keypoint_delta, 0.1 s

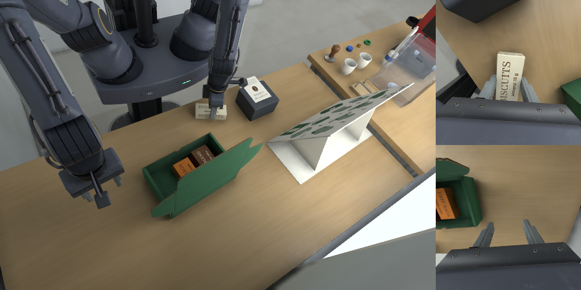R -182 635 231, 0 100 0, -81 0 -59, 59. L 94 785 615, -1 100 0, 4 0 -100, 47. Base. Camera 817, 13 85 50, 99 -15 0

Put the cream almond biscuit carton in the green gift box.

R500500500500501499500500499 L500480499501499507501499495
